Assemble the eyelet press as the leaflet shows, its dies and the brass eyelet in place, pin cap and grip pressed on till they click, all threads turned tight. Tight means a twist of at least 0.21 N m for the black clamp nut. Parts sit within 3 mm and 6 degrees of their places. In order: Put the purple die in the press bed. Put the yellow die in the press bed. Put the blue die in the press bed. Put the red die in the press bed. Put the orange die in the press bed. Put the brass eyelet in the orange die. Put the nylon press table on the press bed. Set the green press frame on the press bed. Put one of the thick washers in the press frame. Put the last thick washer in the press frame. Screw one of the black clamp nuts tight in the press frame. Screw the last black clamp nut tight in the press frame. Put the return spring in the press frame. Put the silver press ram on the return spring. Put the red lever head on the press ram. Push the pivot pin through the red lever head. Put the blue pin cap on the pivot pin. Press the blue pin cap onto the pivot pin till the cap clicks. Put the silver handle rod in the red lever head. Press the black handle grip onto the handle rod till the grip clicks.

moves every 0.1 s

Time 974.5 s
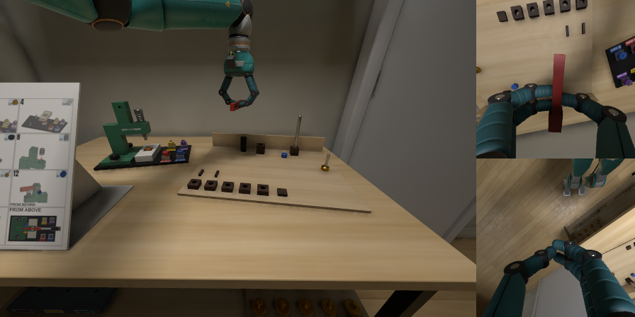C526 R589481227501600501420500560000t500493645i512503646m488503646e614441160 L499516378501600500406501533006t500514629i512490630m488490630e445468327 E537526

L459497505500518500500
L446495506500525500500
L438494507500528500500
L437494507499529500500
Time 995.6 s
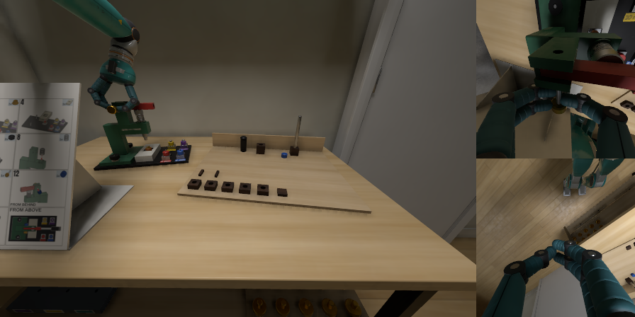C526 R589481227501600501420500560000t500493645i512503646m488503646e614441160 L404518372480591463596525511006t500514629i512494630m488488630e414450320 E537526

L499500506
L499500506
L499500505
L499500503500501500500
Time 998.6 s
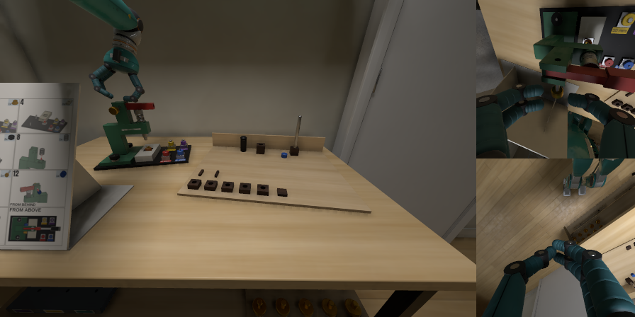C526 R589481227501600501420500560000t500493645i512503646m488503646e614441160 L406511377480591463595527517030t500524629i512477630m488478630e425456325 E537526

L502497497507479506500i500505500
L503497496510472509500t500497500i500505500m500505500
L503496495511469510500i500505500m500504500
L504496495511467509500t500498500i500505500m500504500
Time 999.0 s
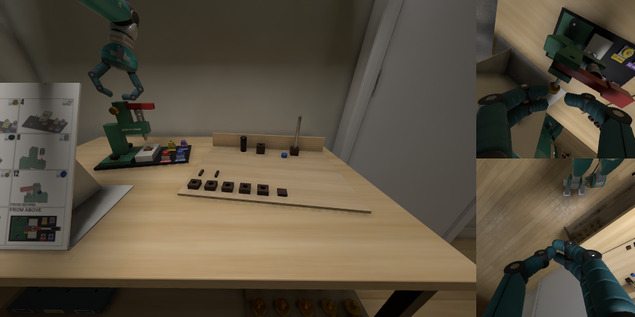C526 R589481227501600501420500560000t500493645i512503646m488503646e614441160 L407509376483593469576533557020t500520629i512483630m488483630e416447321 E537526

L503497496510466508500t500497500i500505500m500504500
L503497496510466508500t500496500i500505500m500504500
L504496496510466508500t500496500i500505500m500504500
L504496495509466507500t500496500i500505500m500504500
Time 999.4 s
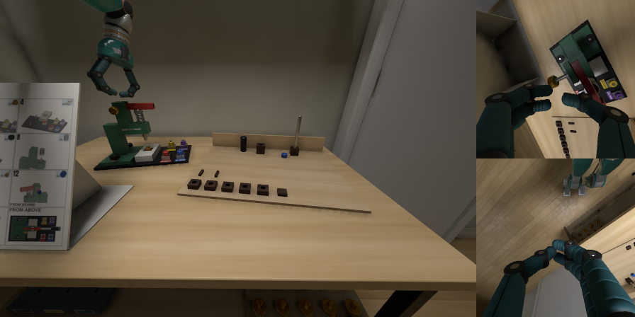C526 R589481227501600501420500560000t500493645i512503646m488503646e614441160 L409508374486596475534528590011t500516629i512488630m488487630e409442316 E537526

L503496495509466506500t500496500i500505500m500504500
L503497496509466506500t500496500i500505500m500504500
L504497496508466505500t500496500i500505500m500505500
L504497495507465504500t500496500i500504500m500505500
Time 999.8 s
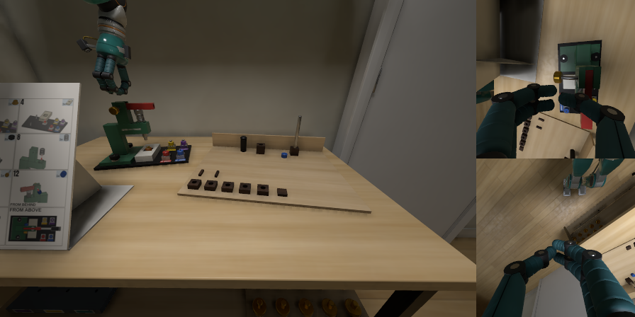C526 R589481227501600501420500560000t500493645i512503646m488503646e614441160 L411507372490598481483517597002t500512630i512494631m488492630e402440312 E537526

L503496495508465504500t500495500m500505500
L503497495508465504500t500495500m500503500
L503497495507465503500t500495500
L503498495506465503500t500499499i500502500
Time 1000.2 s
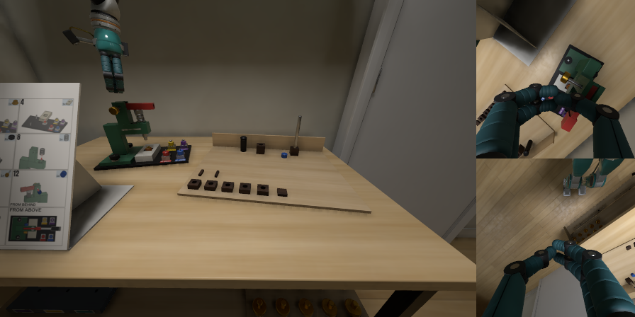C526 R589481227501600501420500560000t500493645i512503646m488503646e614441160 L412505370493599487436505577000t500507630i512496631m488496630e396440307 E537526

L502498495506465502500t500497497i500504498m500504498
L502499495506464501500t500494495i500506496m500507496
L502500495506464501500t500492494i500507495m500508495
L501501494506465501500t500496497i500503498m500503498
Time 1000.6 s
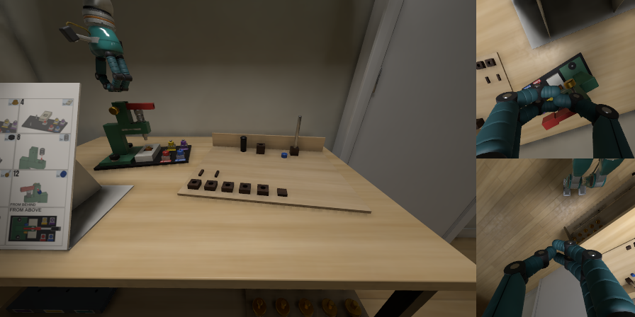C526 R589481227501600501420500560000t500493645i512503646m488503646e614441160 L413505368496600494406499534000t500505627i512498629m488499629e391441303 E537526

L500502494505465500500t500501501i500500501m500499501
L499505493505465499500i500499501
L495513491504470499500
L489520489503477499500
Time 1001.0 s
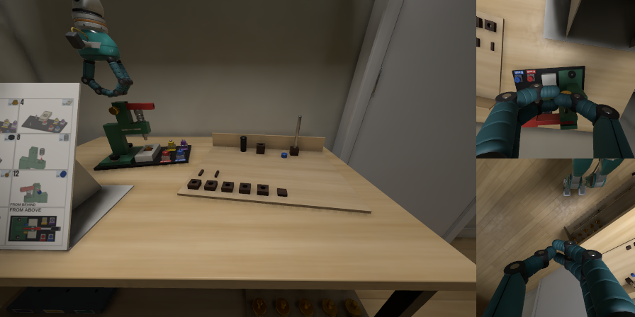C526 R589481227501600501420500560000t500493645i512503646m488503646e614441160 L412509365499600499401499488000t500507629i512497630m488497630e385443298 E537526

L486525490501487499500
L486525491
L490519493500499500500
L493511496
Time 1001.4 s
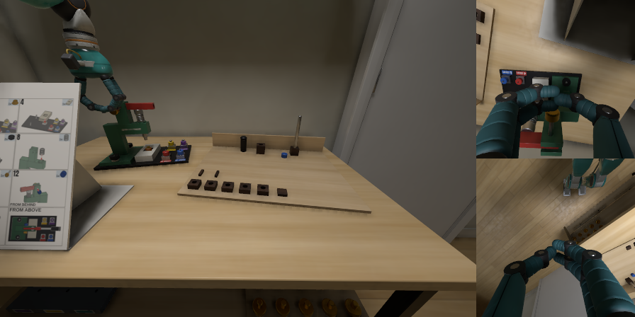C526 R589481227501600501420500560000t500493645i512503646m488503646e614441160 L407518362500600500402500480000t500507629i512497630m488497630e381445294 E537526

L497505498
hold
hold
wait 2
L500500502
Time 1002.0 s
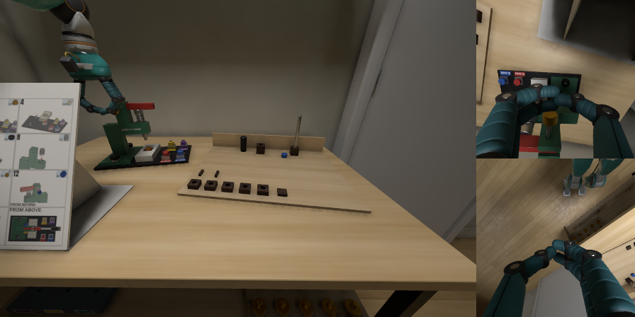C526 R589481227501600501420500560000t500493645i512503646m488503646e614441160 L406519361500600500402500480000t500507629i512497630m488497630e380445293 E537526

L501501504
L501502505
L501503505500501499500
L501502505
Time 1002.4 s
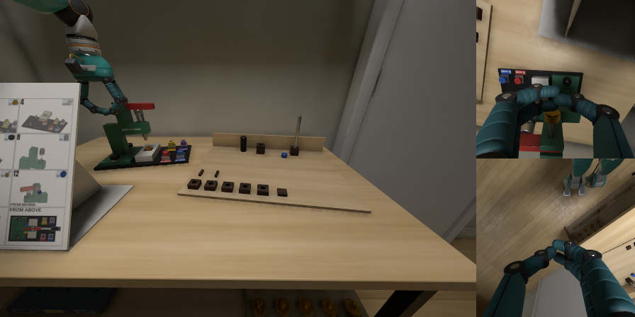C526 R589481227501600501420500560000t500493645i512503646m488503646e614441160 L406520363500600500402500481000t500507629i512497630m488497630e382444295 E537526

L501501505
L500501506
L499501506
L499499506
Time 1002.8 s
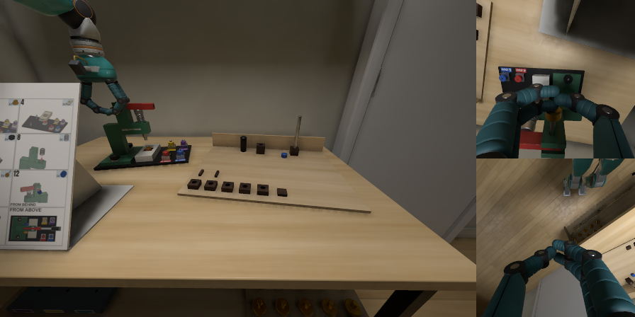C526 R589481227501600501420500560000t500493645i512503646m488503646e614441160 L406520366500600500402500481000t500507629i512497630m488497630e384444297 E537526

L498498506
L499498505
L499497505
L499498505
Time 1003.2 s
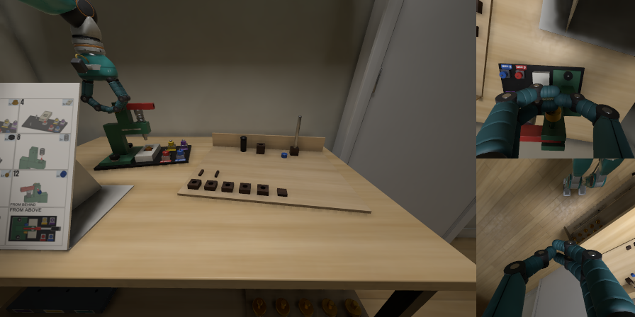C526 R589481227501600501420500560000t500493645i512503646m488503646e614441160 L406519368500600500402500481000t500507629i512497630m488497630e385444298 E537526

L499500505
L499501506
L499500506
L499500506
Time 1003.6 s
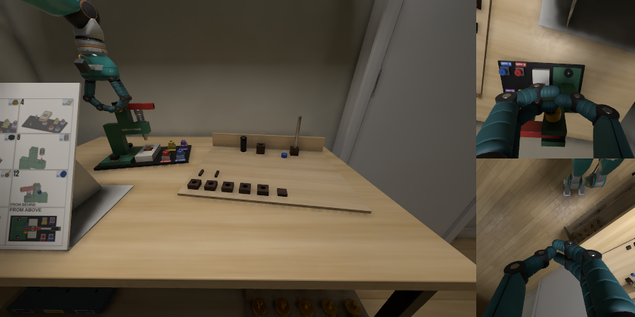C526 R589481227501600501420500560000t500493645i512503646m488503646e614441160 L405519370500600500402500481000t500507629i512497630m488497630e387443300 E537526

L499500506
L499500506
L499500506
L499500506
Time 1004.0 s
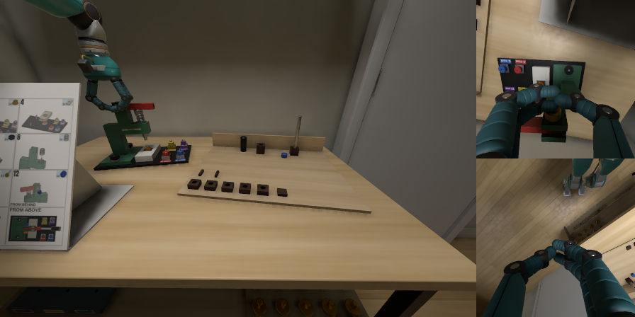C526 R589481227501600501420500560000t500493645i512503646m488503646e614441160 L405519373500600499402500481000t500507629i512497630m488497630e389443302 E537526

L499500506
hold
L500500500
hold
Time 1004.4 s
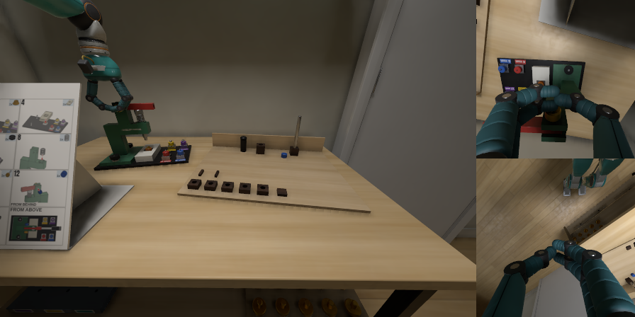C526 R589481227501600501420500560000t500493645i512503646m488503646e614441160 L405519372500600500402500481000t500507629i512497630m488497630e389443302 E537526

hold
hold
hold
hold
L500500499
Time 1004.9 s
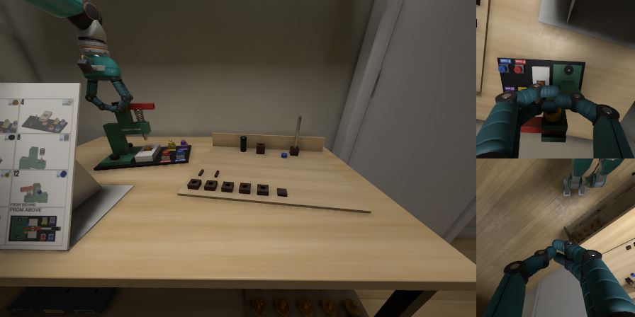C526 R589481227501600501420500560000t500493645i512503646m488503646e614441160 L405519372500600500402500481000t500507629i512497630m488497630e389443302 E537526

L502499495
L505494490501502500500t500504500i500495500m500495500
L511490487502506500500t500513501i500487500m500487500
L524496491505517500500t500518501i500483500m500483500
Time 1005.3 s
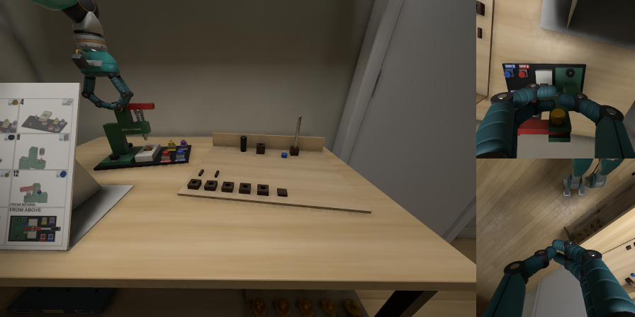C526 R589481227501600501420500560000t500493645i512503646m488503646e614441160 L409516368500600503401501488006t500514629i512490630m488490630e385443298 E537526

L537505497508528500500t500516502i500482501m500482501
L543510501509534501500
L544511502509534502500
L544511502510534503500i500497500m500497500
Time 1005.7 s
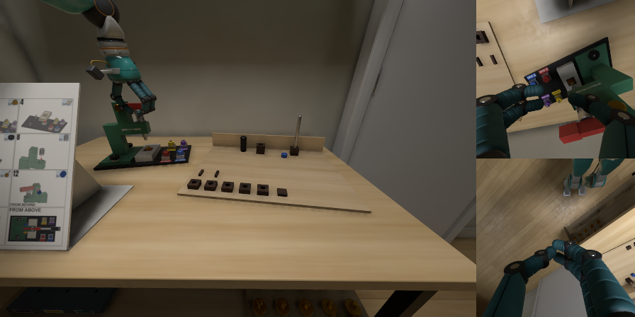C526 R589481227501600501420500560000t500493645i512503646m488503646e614441160 L427520369502599515407496536033t500526631i512476631m488476631e386443299 E537526

L544511502510534504500t500500499
L544512502510534506500
L545512503511534507500
L544512503511533507500e521497516
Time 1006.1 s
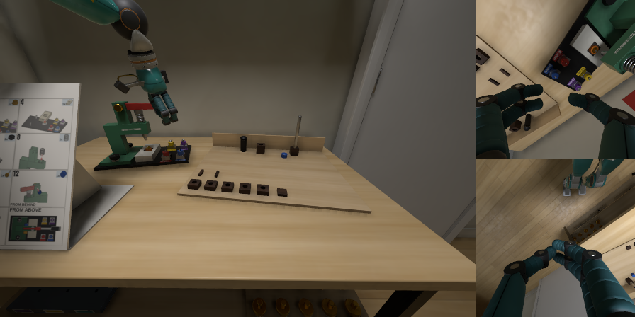C526 R589481227501600501420500560000t500493645i512503646m488503646e614441160 L447525371504595529437479575034t500526630i512475631m488475631e392443305 E537526

L544511502511532509500e524495517
L543511502511532510500
L544512502511532512500
L544512503511531513500
